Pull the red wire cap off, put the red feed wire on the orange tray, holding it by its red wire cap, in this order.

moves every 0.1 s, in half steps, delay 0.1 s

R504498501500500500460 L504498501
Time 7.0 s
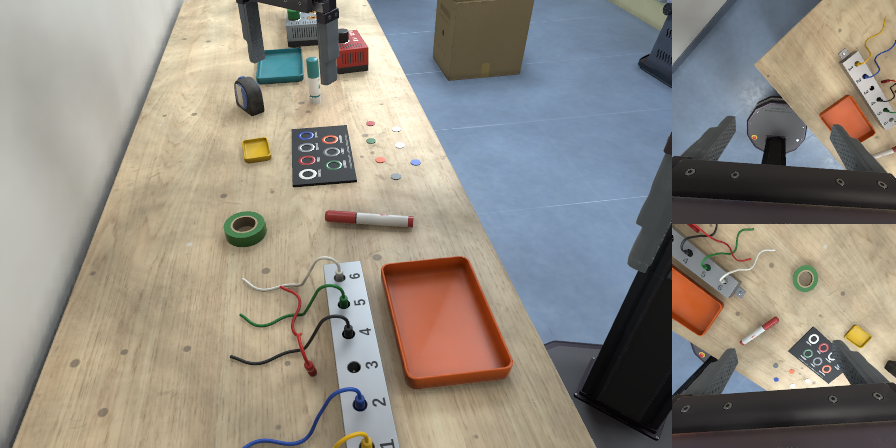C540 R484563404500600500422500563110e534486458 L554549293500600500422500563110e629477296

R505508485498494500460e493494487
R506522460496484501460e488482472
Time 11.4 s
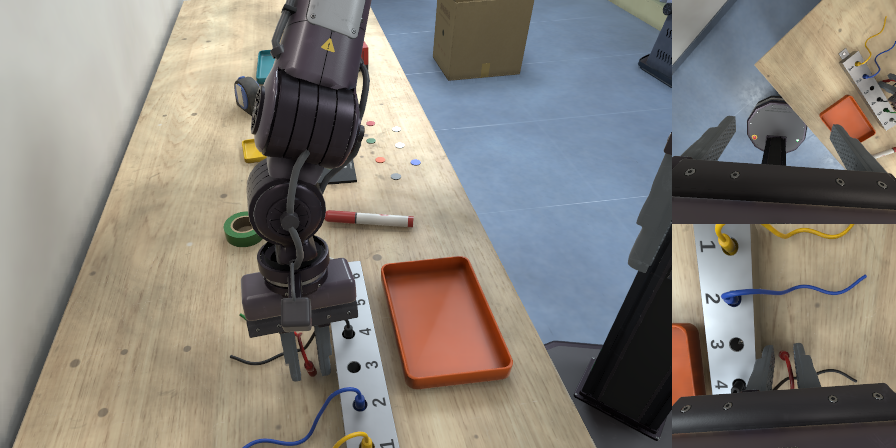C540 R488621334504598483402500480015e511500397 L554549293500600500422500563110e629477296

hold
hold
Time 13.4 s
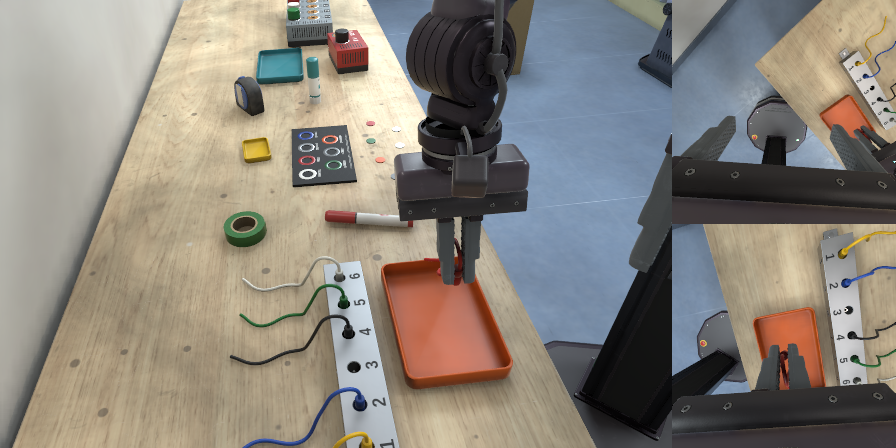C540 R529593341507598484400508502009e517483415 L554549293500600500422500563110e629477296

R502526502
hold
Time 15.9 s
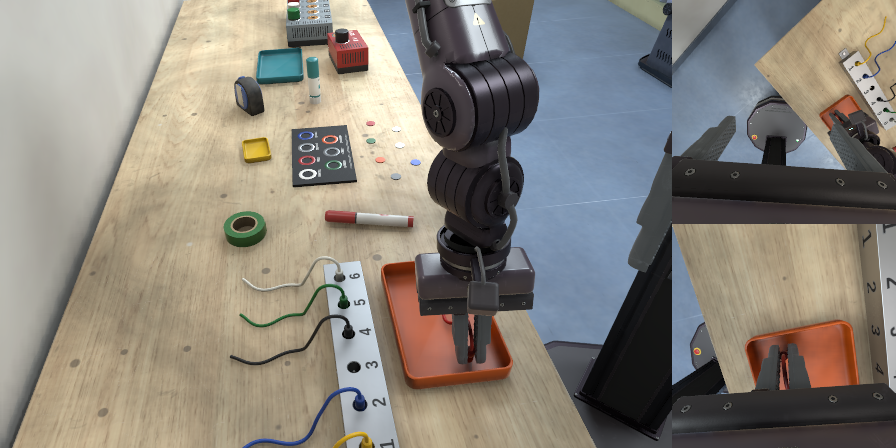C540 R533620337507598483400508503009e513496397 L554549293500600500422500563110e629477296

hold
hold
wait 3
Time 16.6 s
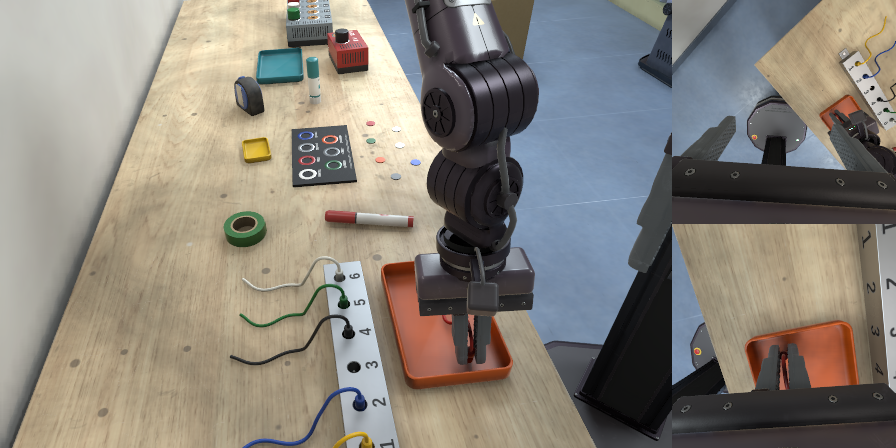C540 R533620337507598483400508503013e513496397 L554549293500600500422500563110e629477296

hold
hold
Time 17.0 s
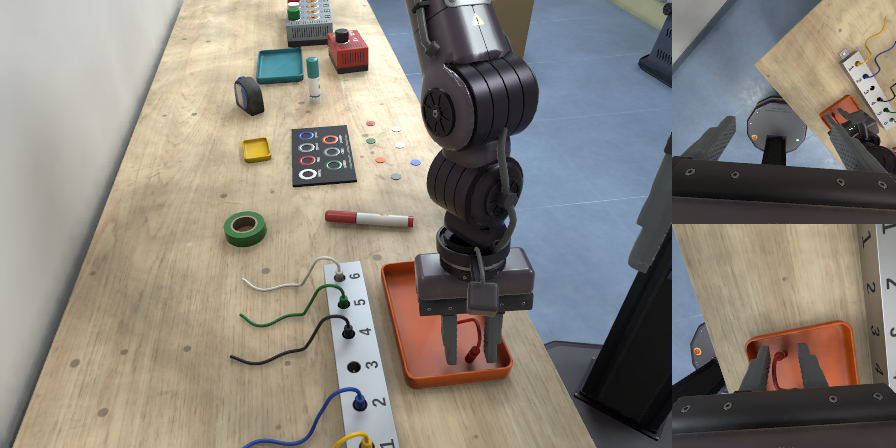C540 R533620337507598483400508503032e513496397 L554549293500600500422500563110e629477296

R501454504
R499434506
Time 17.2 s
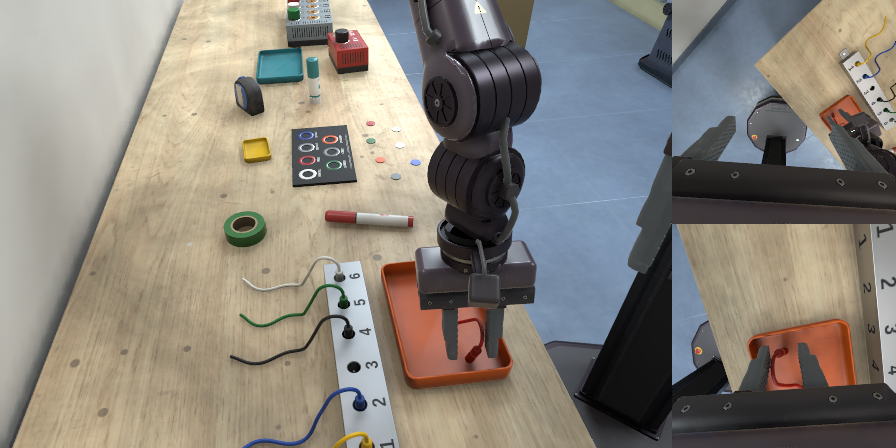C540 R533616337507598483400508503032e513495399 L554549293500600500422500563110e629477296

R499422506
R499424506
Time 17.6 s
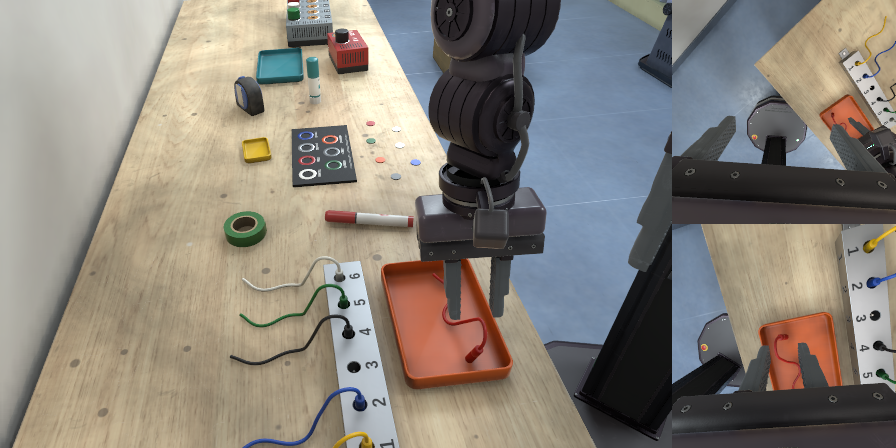C540 R532600338507598483400508503032e515487408 L554549294500600500422500563110e629477296

R502488502
hold
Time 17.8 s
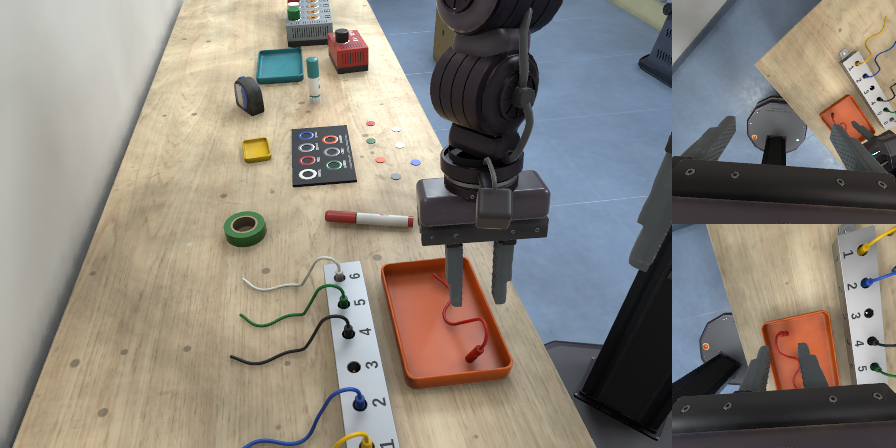C540 R533598339507598483400508503032e516485410 L554549293500600500422500563110e629477296

hold
hold
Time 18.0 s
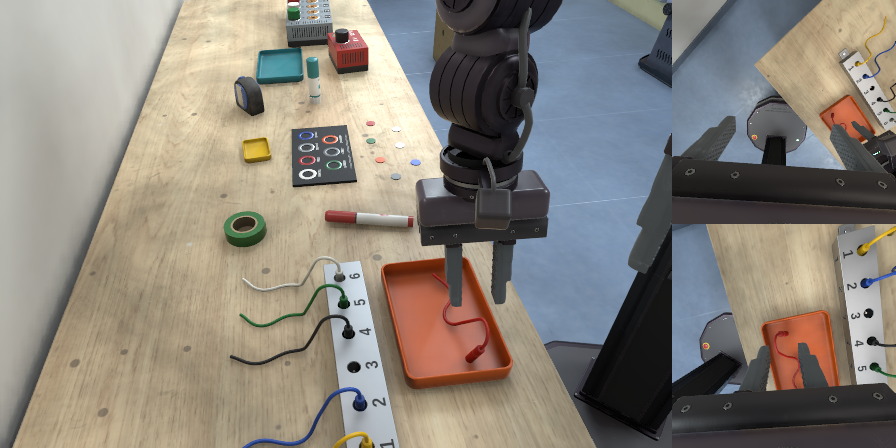C540 R532598339507598483400508503032e516485410 L554549293500600500422500563110e629477296

hold
hold
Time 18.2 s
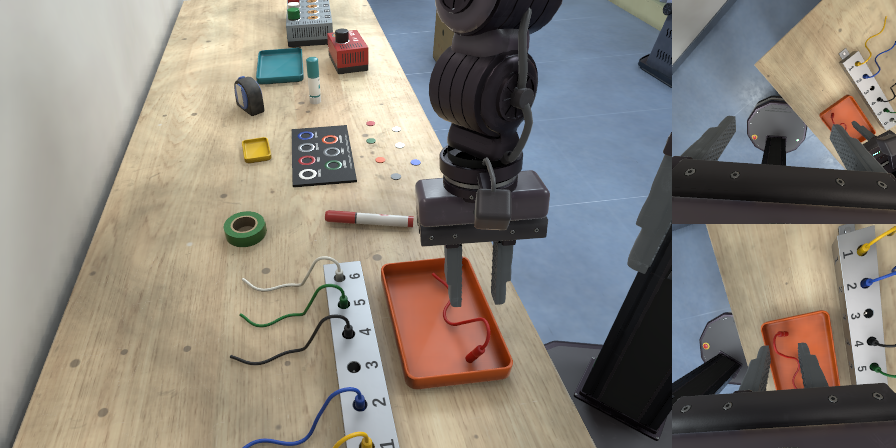C540 R532598339507598483400508503032e516485410 L554549293500600500422500563110e629477296

hold
hold
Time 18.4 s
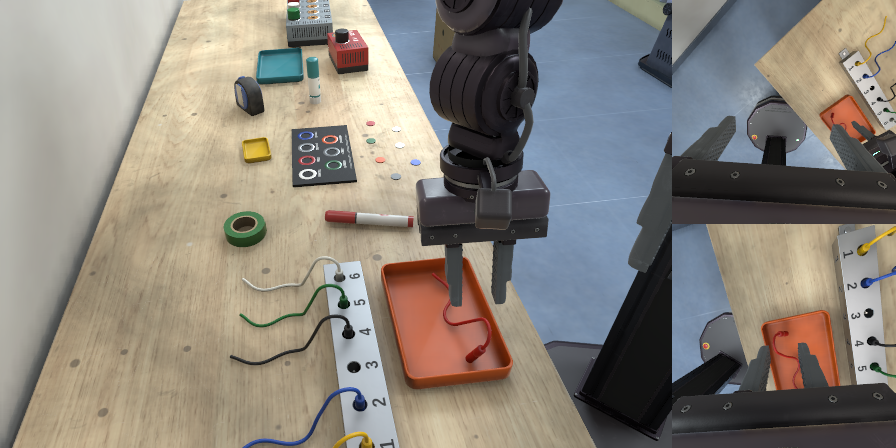C540 R533598339507598483400508503032e516485410 L554549293500600500422500563110e629477296

hold
hold
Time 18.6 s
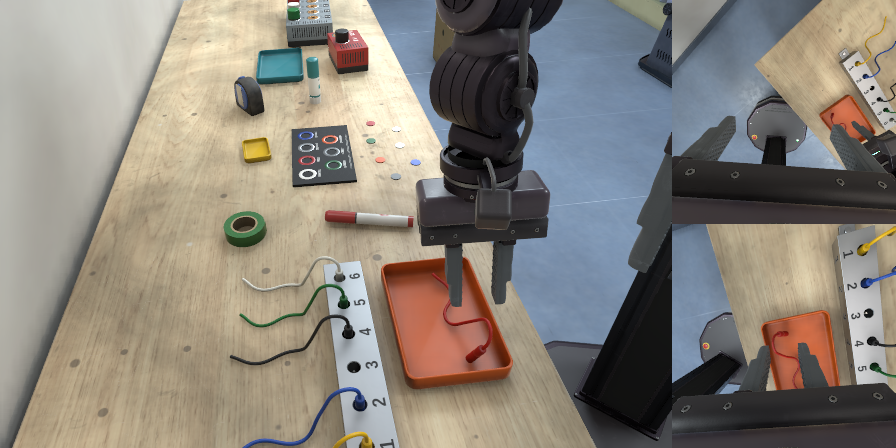C540 R532598339507598483400508503032e516485410 L554549293500600500422500563110e629477296

hold
hold
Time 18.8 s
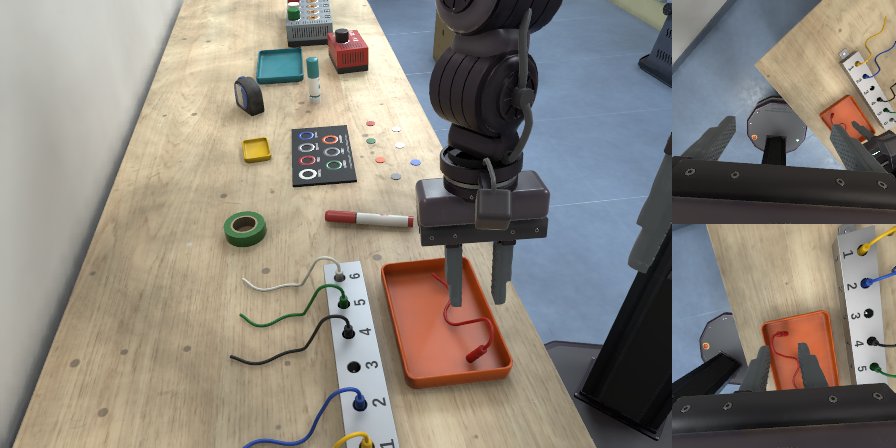C540 R532598339507598483400508503032e516485410 L554549293500600500422500563110e629477296

hold
hold
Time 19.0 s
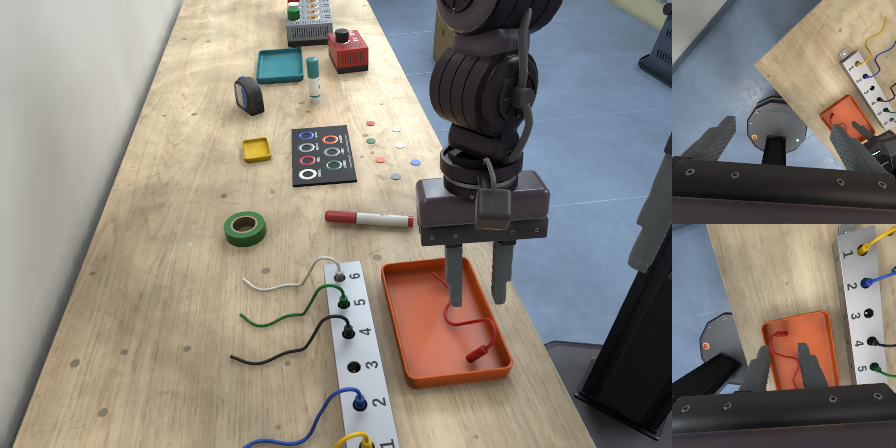C540 R532598339507598483400508503032e516485410 L554549293500600500422500563110e629477296

hold
hold
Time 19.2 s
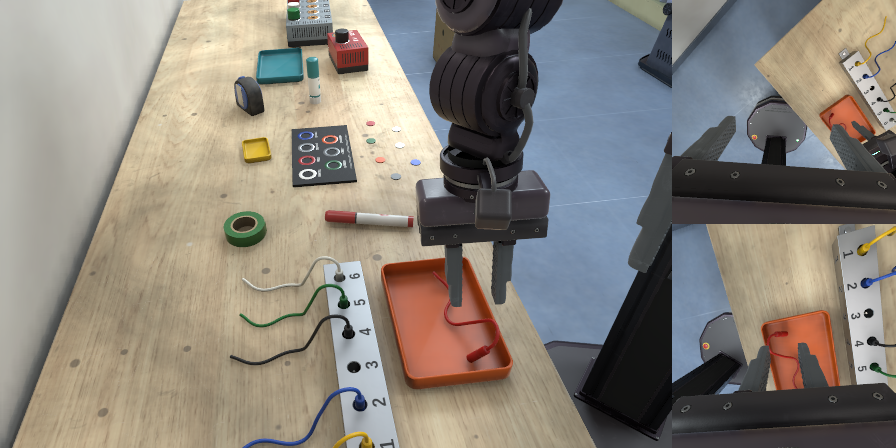C540 R532598339507598483400508503032e516485410 L554549293500600500422500563110e629477296

hold
hold
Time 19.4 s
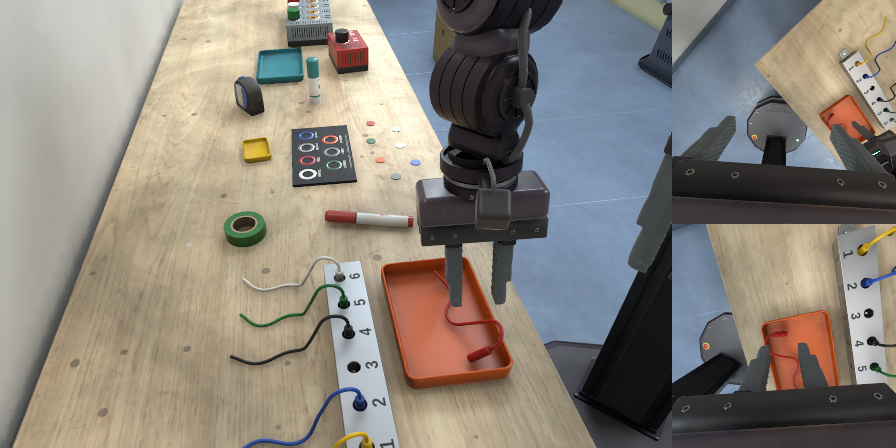C540 R532598339507598483400508503032e516485410 L554549293500600500422500563110e629477296

hold
hold
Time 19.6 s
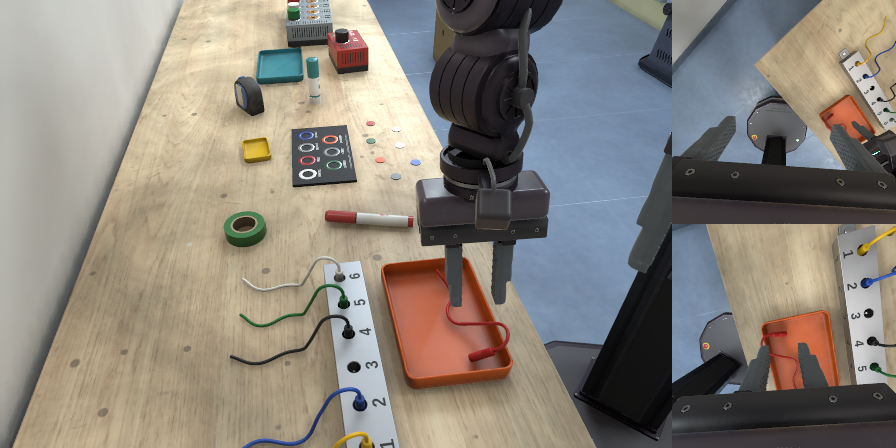C540 R532598339507598483400508503032e516485410 L554549293500600500422500563110e629477296

hold
hold
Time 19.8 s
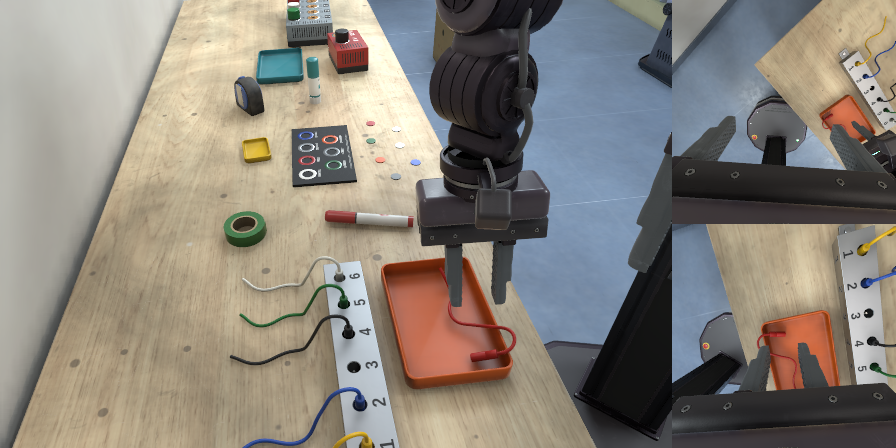C540 R532598339507598483400508503032e516485410 L554549293500600500422500563110e629477296

hold
R504504501499486504486
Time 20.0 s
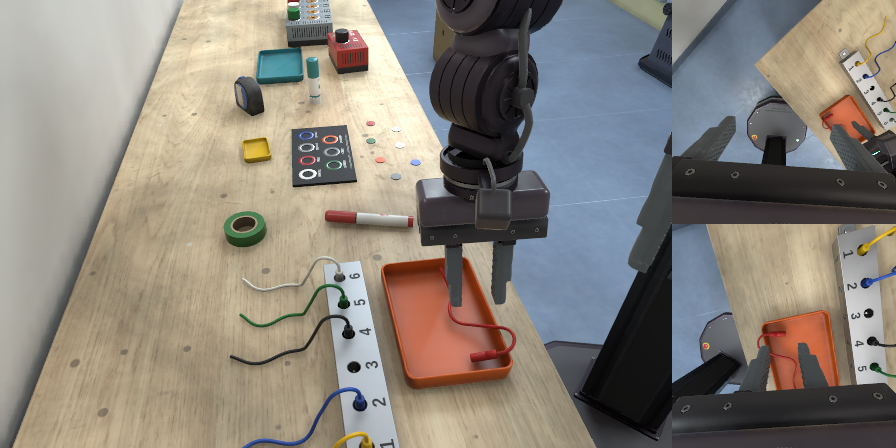C540 R532598339507598483400508503032e516485410 L554549293500600500422500563110e629477296

R509508502498472509500
R511510504498468513500e500500482
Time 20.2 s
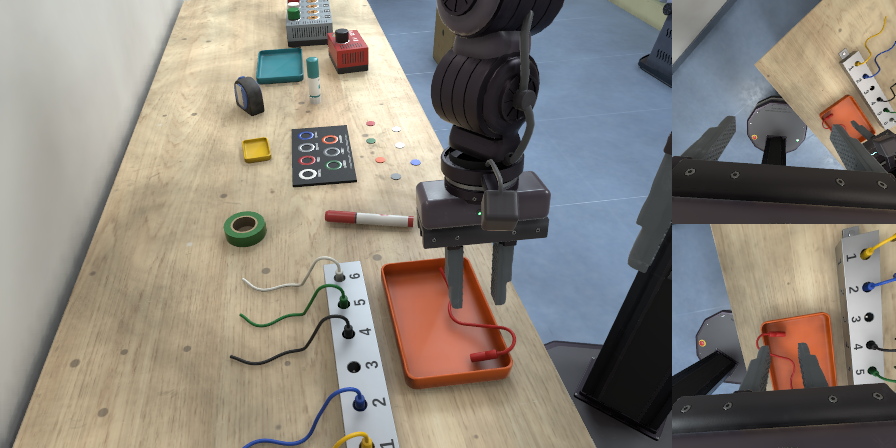C540 R533598339506598483400506495032e516485410 L554549293500600500422500563110e629477296

R509510504498466513500e495510487
R509510504500466512500e495508487
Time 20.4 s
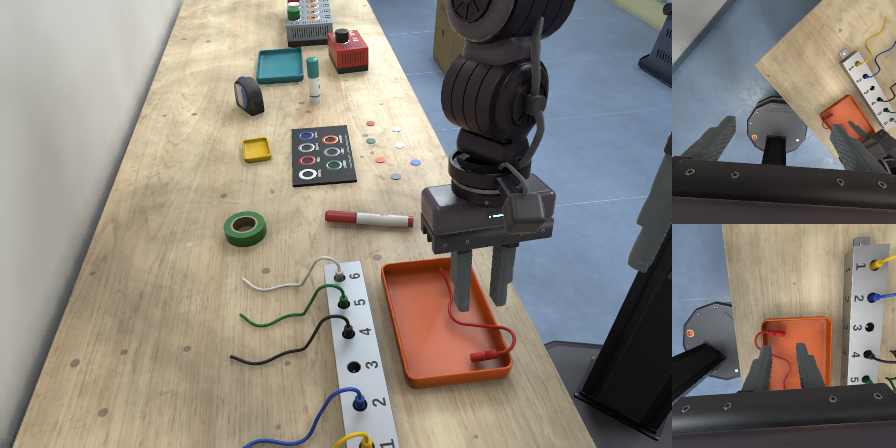C540 R534600339504599483402501482021e516484408 L554549293500600500422500563110e629477296

R509510502498468513500e500500482
R509510502498468511500e502498481
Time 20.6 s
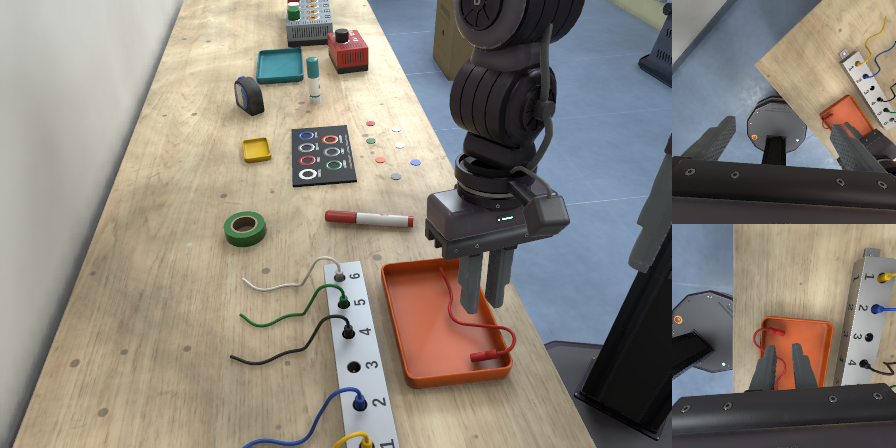C540 R534601339501599484405496470018e516485407 L554549293500600500422500563110e629477296

R509510502498468511500e498508488
R511508504498468513500e493516493
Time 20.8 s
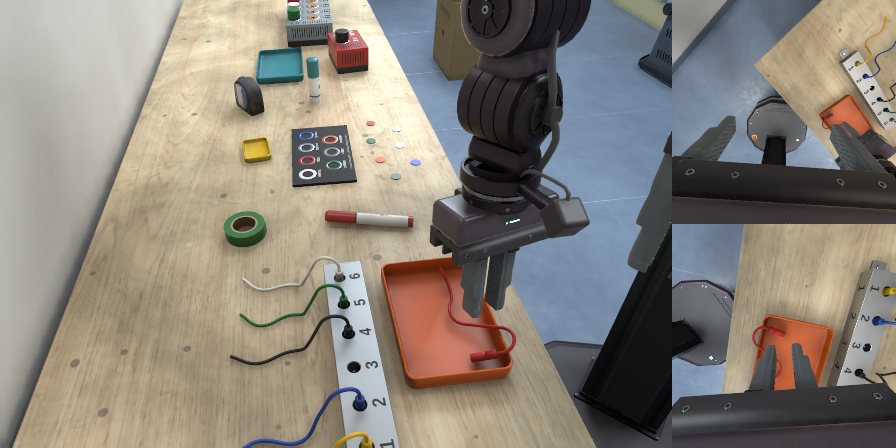C540 R535602339500599483410492458018e516485405 L554549293500600500422500563110e629477296

R509508504498468513500e496512491
R509510502498468511500e499506486
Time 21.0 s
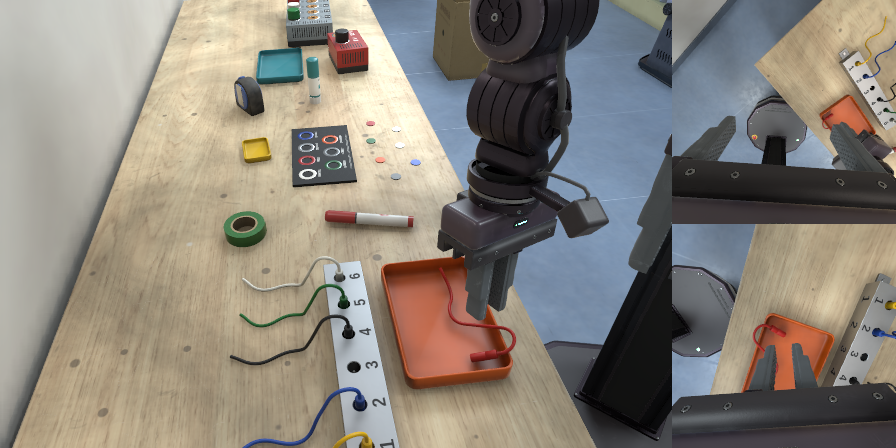C540 R536603340497598482416488447018e515487405 L554549293500600500422500563110e629477296

R509510502498466511500e498510490
R511508502498466513500e493518493
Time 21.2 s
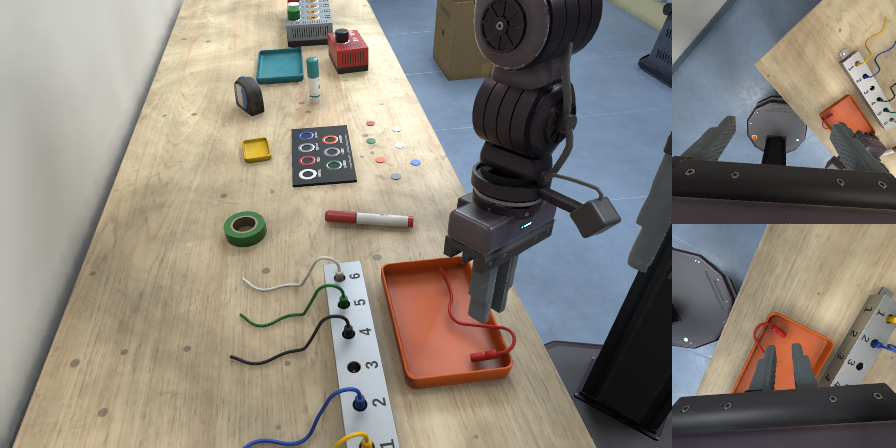C540 R536605340495598481424484437018e515487404 L554549293500600500422500563110e629477296

R511508502498468513500e494516491
R509510502498468511500
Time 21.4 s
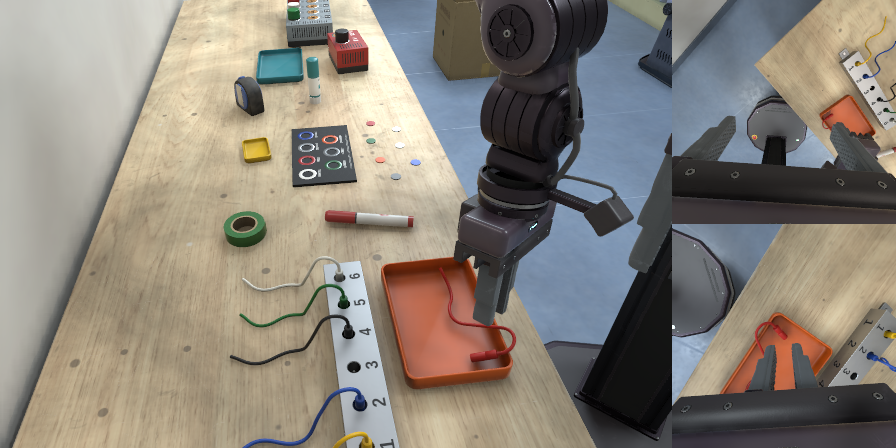C540 R537606340493598480434481427018e514489404 L554549293500600500422500563110e629477296

R509510502498468511500
R511508502498468513500
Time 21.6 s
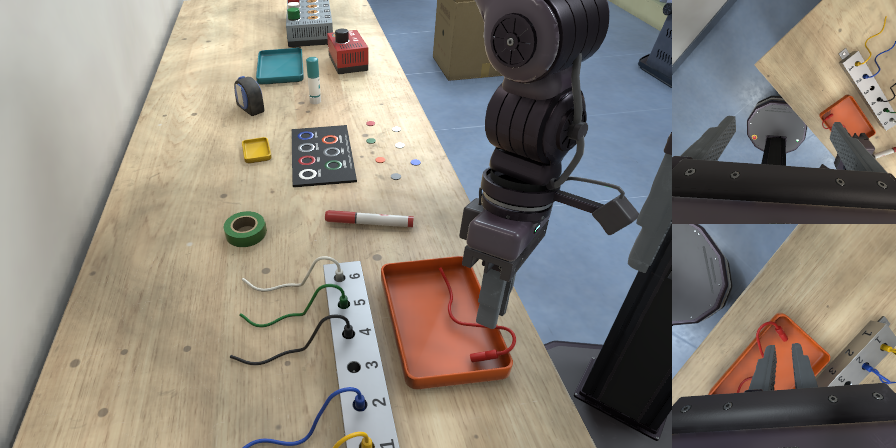C540 R538607340492597478445478420018e514489403 L554549293500600500422500563110e629477296

R511508502500470512500
R506504501499482506500
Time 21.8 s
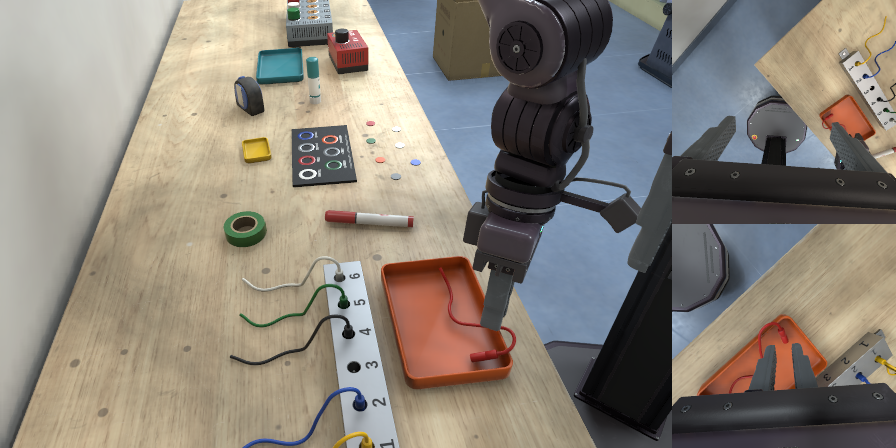C540 R539608341490597477456475414018e515489401 L554549293500600500422500563110e629477296

hold
R502500502500500500500
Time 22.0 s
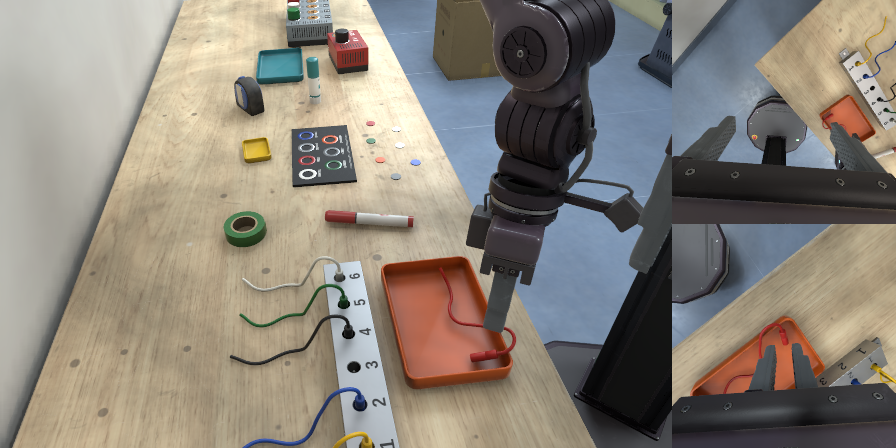C540 R539609340490597476461474412018e515489400 L554549293500600500422500563110e629477296

hold
R502502500
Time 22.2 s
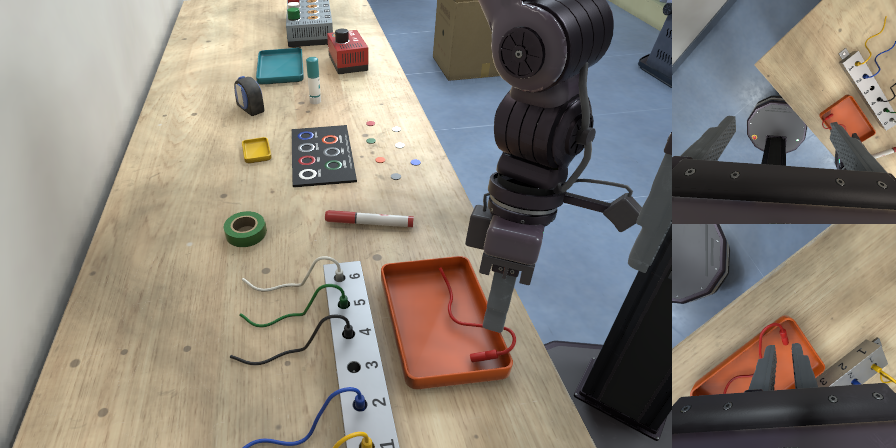C540 R539609341490597476461474412018e515489400 L554549293500600500422500563110e629477296

R501518496
R500538492
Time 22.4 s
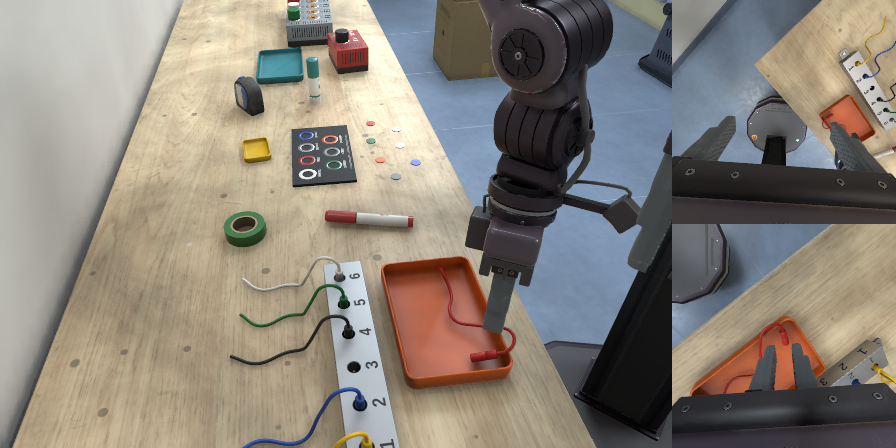C540 R539610340490597476461474412018e515489400 L554549293500600500422500563110e629477296

R498544490
R498540490e490538482
